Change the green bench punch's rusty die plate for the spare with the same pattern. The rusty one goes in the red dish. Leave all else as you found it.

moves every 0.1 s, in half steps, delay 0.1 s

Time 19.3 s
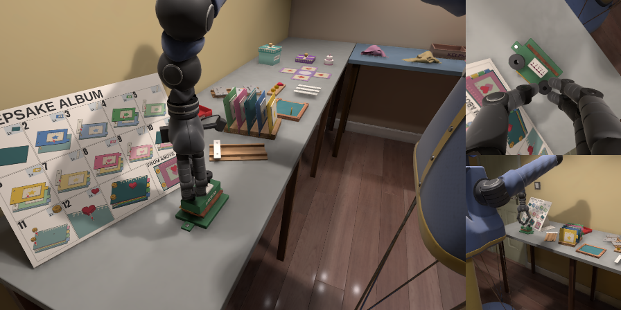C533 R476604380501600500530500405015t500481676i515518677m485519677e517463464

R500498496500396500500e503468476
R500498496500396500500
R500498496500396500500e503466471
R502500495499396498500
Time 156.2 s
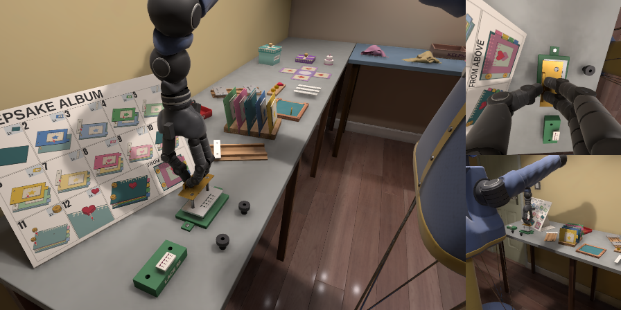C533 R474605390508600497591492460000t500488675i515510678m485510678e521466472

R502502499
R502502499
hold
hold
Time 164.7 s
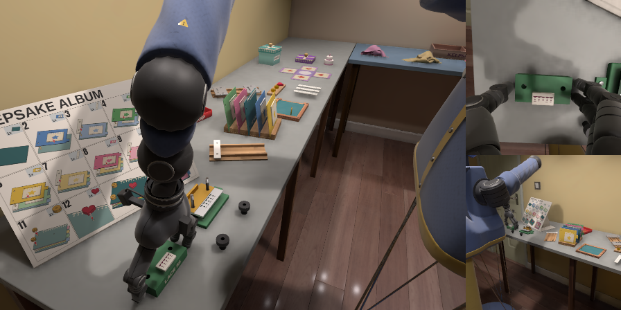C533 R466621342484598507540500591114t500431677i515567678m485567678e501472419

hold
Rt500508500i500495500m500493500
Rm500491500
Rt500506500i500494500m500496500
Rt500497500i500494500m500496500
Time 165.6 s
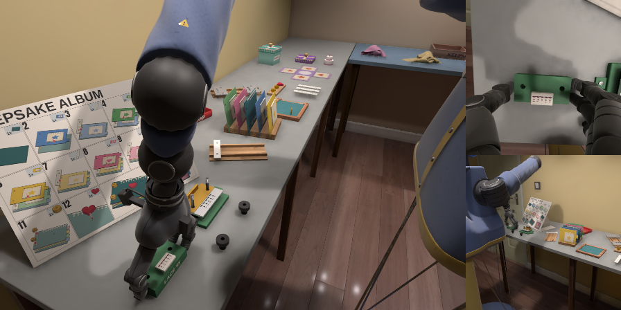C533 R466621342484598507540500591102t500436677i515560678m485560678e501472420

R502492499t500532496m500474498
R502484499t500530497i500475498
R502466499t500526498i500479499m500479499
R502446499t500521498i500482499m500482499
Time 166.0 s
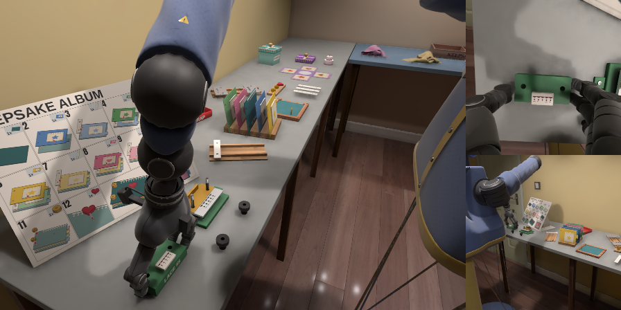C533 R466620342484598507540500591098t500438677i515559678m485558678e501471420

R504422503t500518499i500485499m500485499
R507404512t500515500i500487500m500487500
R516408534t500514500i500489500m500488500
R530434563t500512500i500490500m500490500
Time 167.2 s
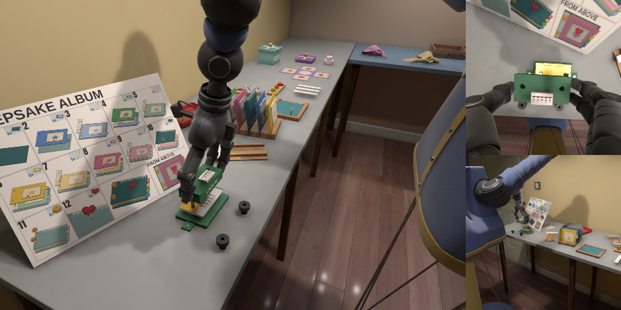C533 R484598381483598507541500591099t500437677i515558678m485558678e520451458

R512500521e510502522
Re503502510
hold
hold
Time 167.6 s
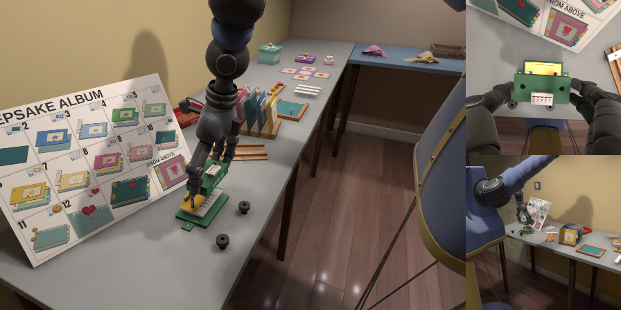C533 R486598385484598507541500591099t500437676i515558678m485558678e523451463

hold
hold
R494502501
R485508506
R480516509
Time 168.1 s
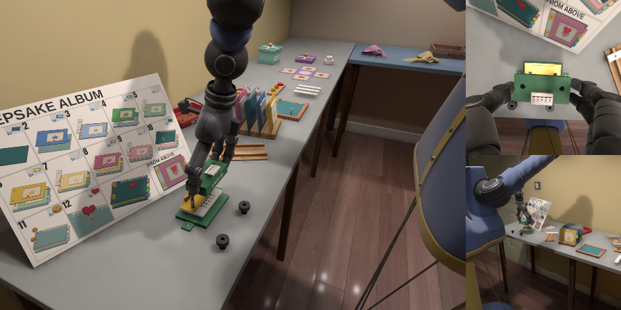C533 R485599386484598508541500591099t500437676i515558678m485558678e523451463

R480520509501498497500
R486518503
R495512498500500500500
R501506497
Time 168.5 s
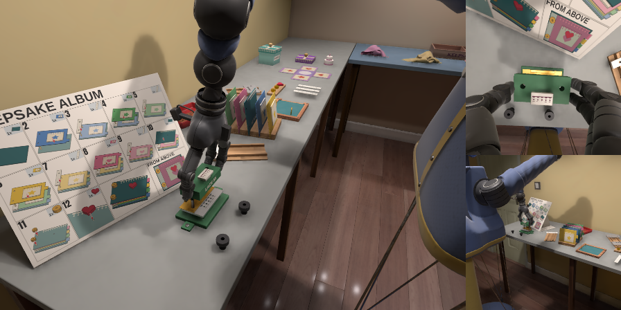C533 R481603388485599508540499591099t500437676i515558678m485558678e521455464

R504504498
R502504499
R501504497
hold
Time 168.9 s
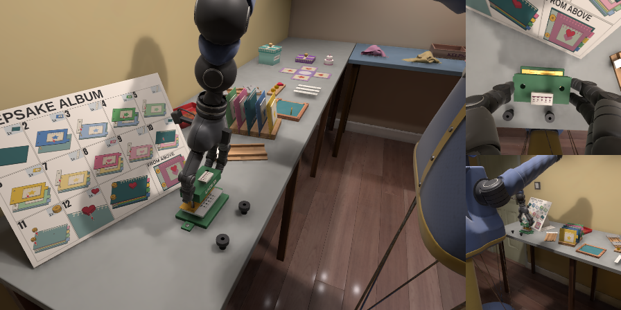C533 R482605388485599507541499591099t500437676i515558678m485558678e521457464

hold
hold
R504500498
R504506498e496506497
R501508497e496506497
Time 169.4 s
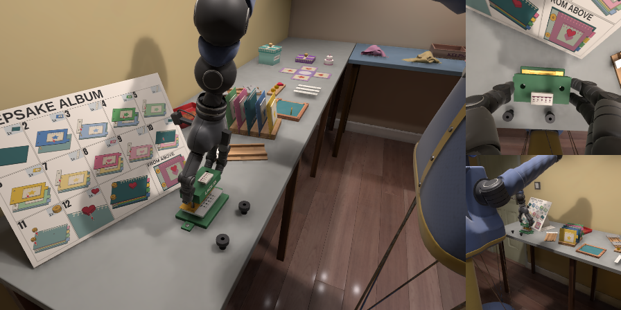C533 R482606388485599507541499591099t500437676i515558678m485558678e520457464

R500506496
R501506497
R501504497
hold
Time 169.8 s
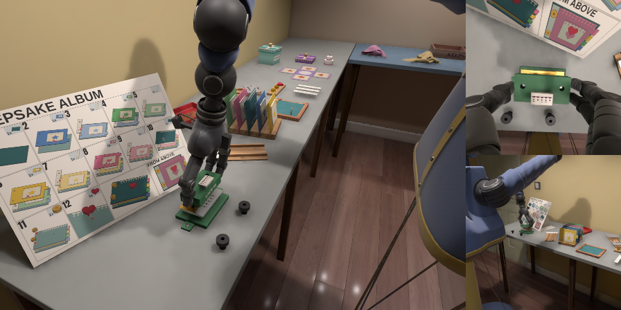C533 R482608388485599508541499591099t500437676i515558678m485558678e519458463

Rt500512500i500492500
hold
hold
R501502497
R501510497
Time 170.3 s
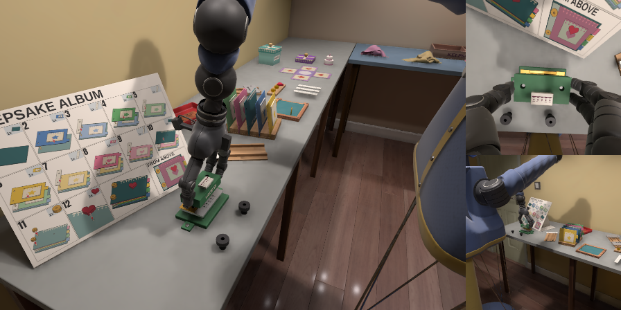C533 R482609388485599507541499591099t500437676i515558678m485558678e519459463

R503516496
R503516496
R502512499
R502506499
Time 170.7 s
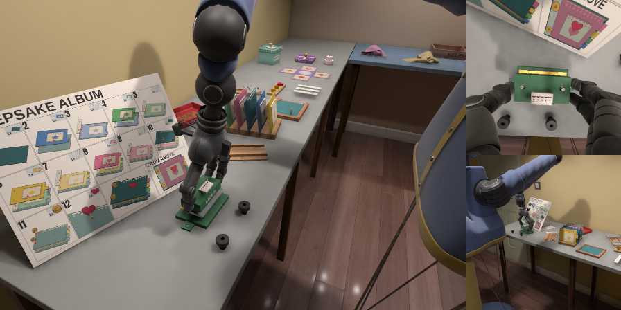C533 R482613388485599507541499591099t500437676i515558678m485558678e518461463

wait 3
R501498497t500506500i500496500m500496500
Rt500499500i500499500m500500501
Rt500498500i500501500m500501500
Rt500497500i500503500m500503500
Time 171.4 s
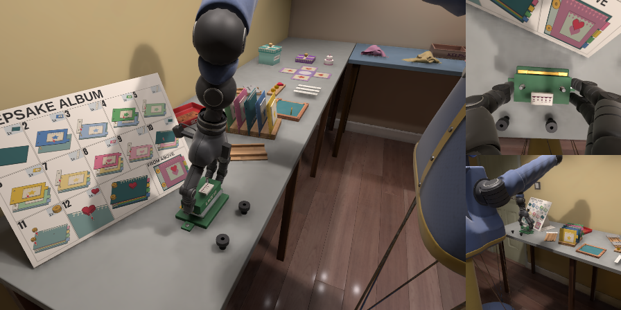C533 R482614388485599507541499591102t500435676i515559678m485559678e517463463

Rt500497500i500504500m500504500
Rt500497500i500505500m500505500
Rt500499500
hold
Rt500501500
hold
R501492497
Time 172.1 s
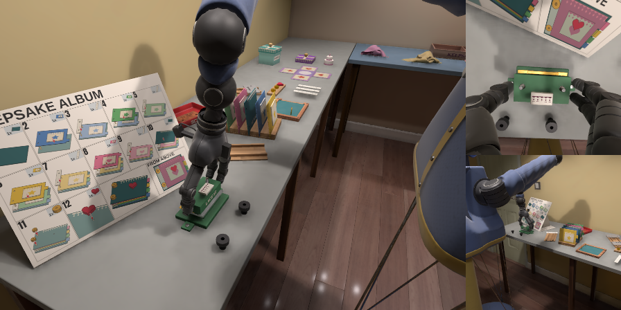C533 R482614388485599507541499591109t500433676i515565678m485565678e517463463

R501478497
R501464497502492499500t500509500i500492500m500492500
R501456497502478499500t500513500i500488500m500489500
R505456497503466496500i500488500m500489500e521462505
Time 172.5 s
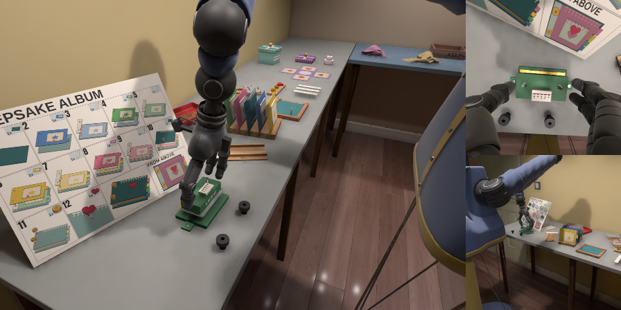C533 R482609388485599507537499593101t500437676i515561678m485561678e519460463

R508456498502462495500t500507500i500488500m500489500
R516462496503458494500t500504500i500488500m500488500
R524470494502456495500t500504500i500488500m500488500
R535480492502458495500t500507500i500488500m500488500
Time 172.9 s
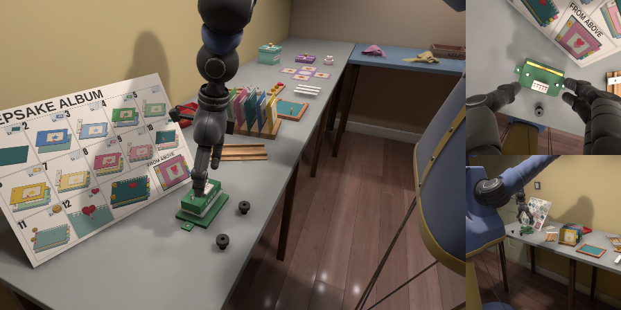C533 R484601387486599505509496600077t500447676i515546678m485547678e523452465

R539490492503462496500t500512500i500488500m500488500
R542496493503466496500t500512500i500488500m500488500
R544498492502466495500t500512500i500489500m500488500e508490502
R542498493502466495500t500512500i500495500m500494500
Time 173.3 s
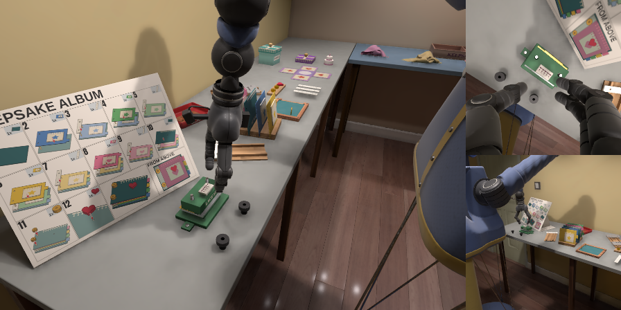C533 R492599386488599503481495598050t500459677i515532678m485532678e526448466

R544498492502466495500t500508500i500499500m500499500
R541498491503466494500t500507498i500493498m500493498
R541500491502464492500t500503500i500498500m500498500
R538508491502460492500t500506499i500495499m500494499
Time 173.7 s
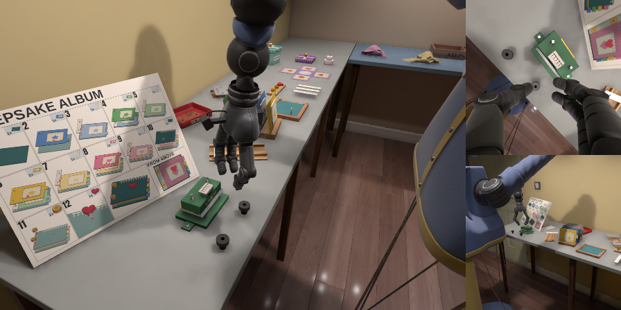C533 R501599385491600502457494590033t500470676i515525677m485526678e527446465

R533520493501456490500t500515496i500490497m500489497
R522530495500456491500t500501500i500499500m500499500e488520500
R511536496500458491500t500496502i500505501m500505501
R505536497501466493500
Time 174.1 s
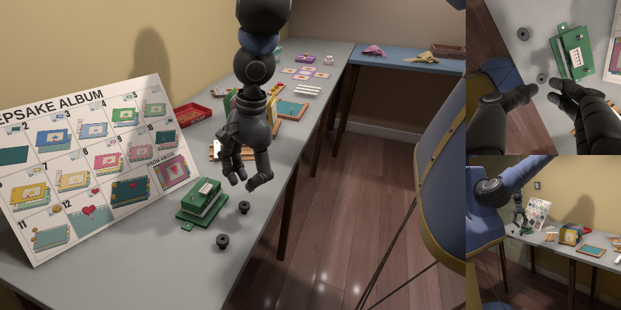C533 R507604384497600500431497572020t500477674i515520676m485520677e526448465

R504530498500474496500
R501518497499484498500
R501506497499492498500
hold
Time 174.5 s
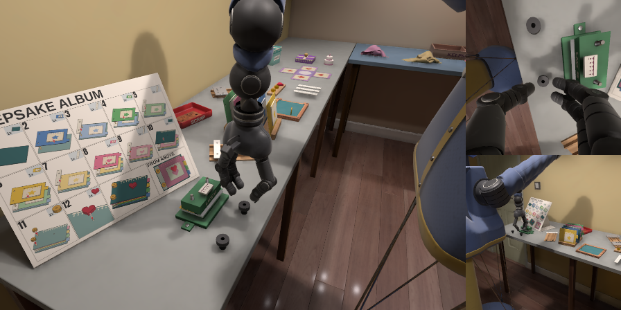C533 R507610384500600500420500560031t500472677i515526678m485526678e523452464

R501498497
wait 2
R503510496
R503524494
R503532494
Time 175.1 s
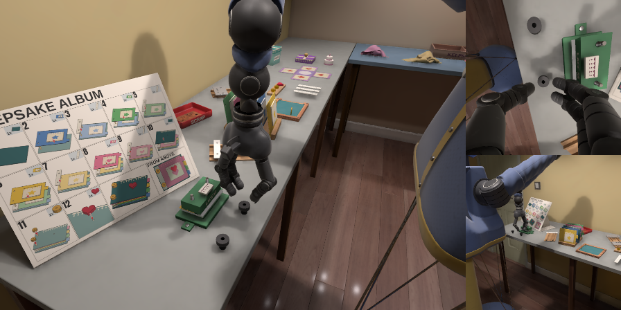C533 R507611384500600500420500559032t500472677i515526678m485526678e522453464

R502532495
R503530496
R503522496e490518494
R501510497
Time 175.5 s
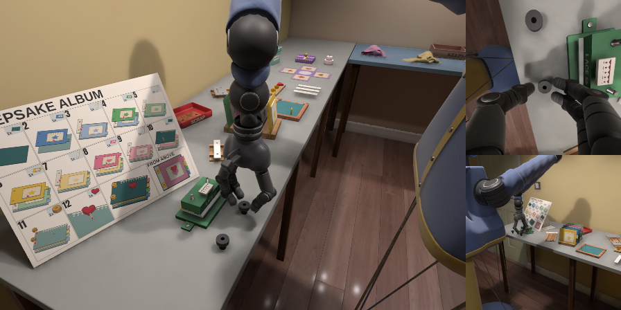C533 R507618383500600500420500559032t500472677i515526678m485526678e518459463

R501502497
hold
hold
Rt500505500i500496500m500496500
hold
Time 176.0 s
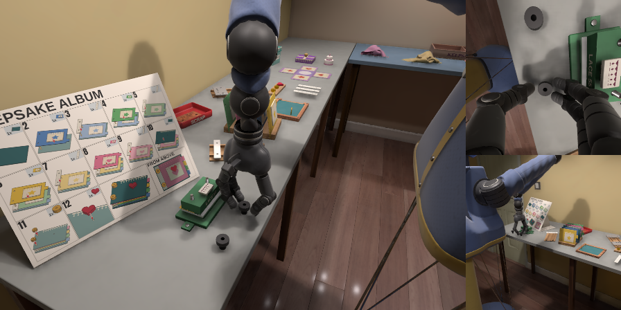C533 R508619383500600500420500559032t500472677i515526678m485526678e518460462

Rt500505500m500495500
Rt500504500i500496500m500496500
Rt500503500i500496500m500496500
Rt500501500i500500501m500501500
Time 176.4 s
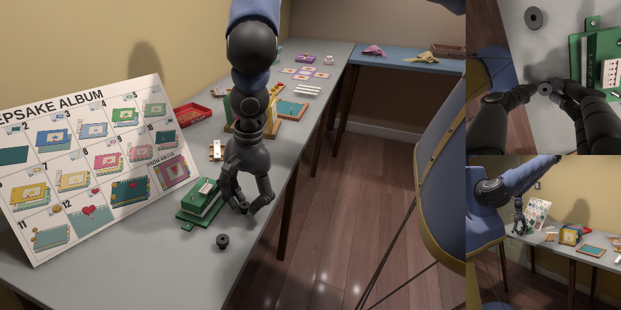C533 R507619383500600500420500559022t500477677i515523678m485522678e518460462

Rt500508497i500496499m500495498
Rt500511495i500494497m500492497
R501492497t500507497i500496498m500494498
R501480497t500506498i500496499m500493498
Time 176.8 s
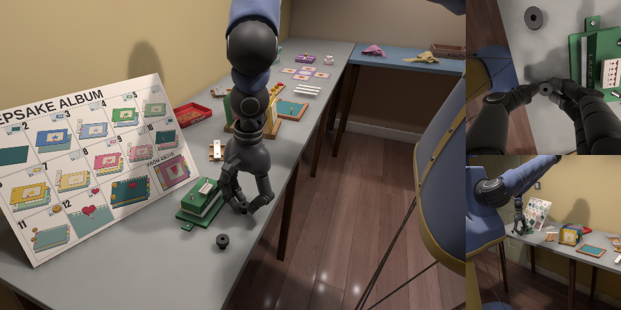C533 R507619383500600500420500559016t500482676i515520677m485520678e518460462

R501456497500496500500t500508497i500494498m500491497
R502430499500490500500t500510497i500493498m500490497
R493412504500484500500m500490497
R474412514502482499500t500511496i500493498m500489497e546430513
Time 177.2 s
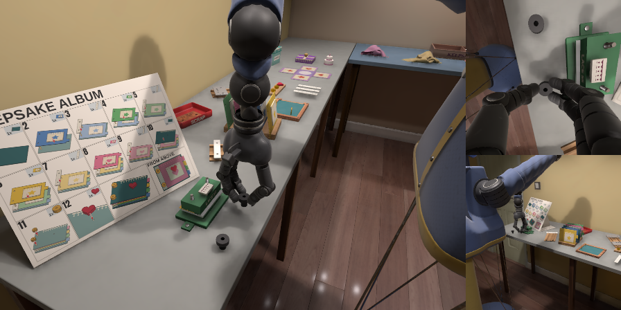C533 R507611383500600500418500557015t500482675i515519677m485520677e522453463

R447434529502480499500i500492497m500489496e540450519
R424466544500480500500t500512495i500491497m500488496e528480526
R419494551499484498500t500510496i500493498m500490497e513504527
R420500550500486500500t500508498i500495499m500492498
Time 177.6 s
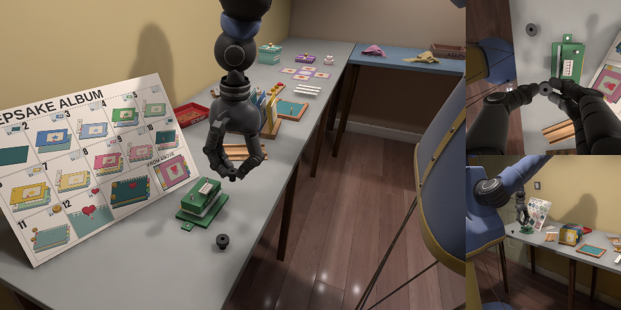C533 R500598388500600500411500546015t500482676i515519677m485519678e530443467

R442504536501488502500t500508497m500491497
R470508516t500507498i500496499m500492498
R491510505501498502500
Rt500504498i500498499m500494498
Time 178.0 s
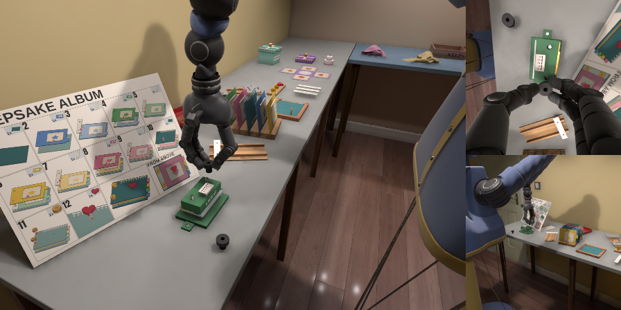C533 R485599398500600500407500537015t500482676i515519677m485520678e530444470

Rm500496498
Rt500503499i500499500m500496499
hold
Rt500505498i500497499m500494498
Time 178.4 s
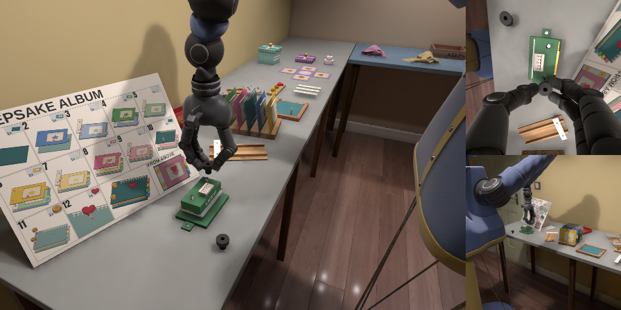C533 R485600398500600500407500537016t500481676i515519677m485520678e530445470

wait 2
R498502492
R495506487
R497508486t500507498i500496499m500493498
R500508491
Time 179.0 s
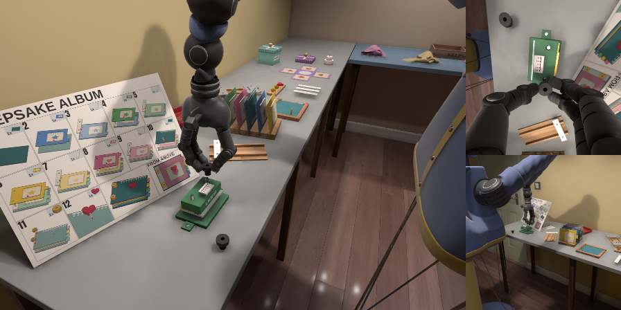C533 R485600397500600500407500537016t500481676i515519677m485520678e529446469

R500508496
R501506497t500506498
R501504497
R501502497t500505498i500498499m500494498
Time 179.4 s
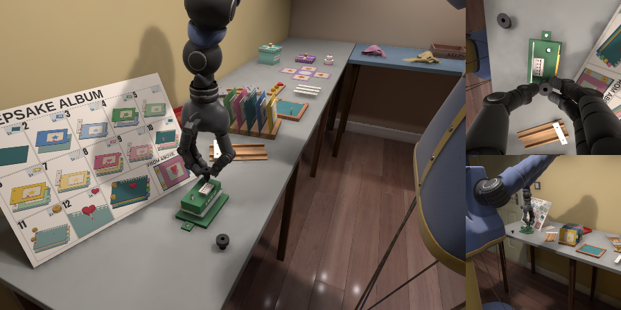C533 R484603396500600500407500537016t500481676i515519677m485520678e528447468

R501504497
R501506497t500504499
R501506497
R499504498t500505498
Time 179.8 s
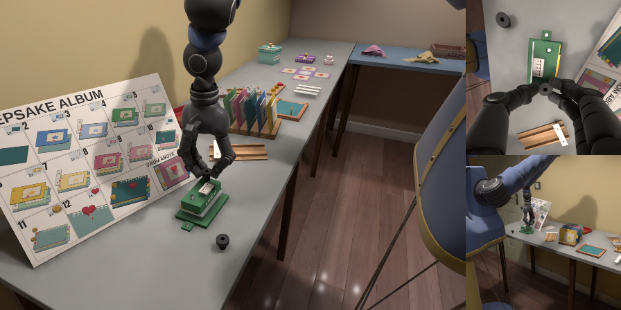C533 R484604396500600500407500537016t500481676i515519677m485520678e527448468

R499502498t500506498
Rt500507497i500497499m500494498
Rt500509497i500496499m500493498
hold
R501502497500504500500t500510497i500495499m500492498
R501500497500526500500i500496499
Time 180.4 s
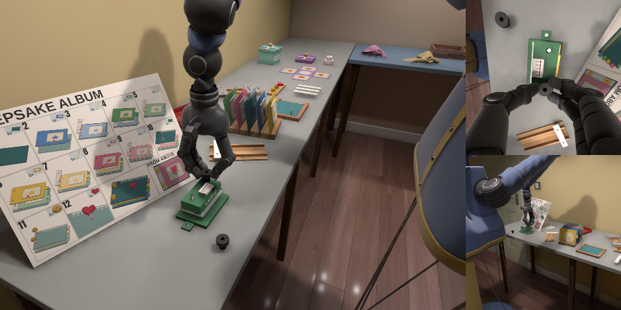C533 R484605396500600500407500537015t500481676i515518677m485519677e527449468

R499500498500554500500t500509497e498520513
R498502496500580500500t500508497
R498500496502594499500t500507498i500498500m500494498
R498500496502600499500t500506498e494530519
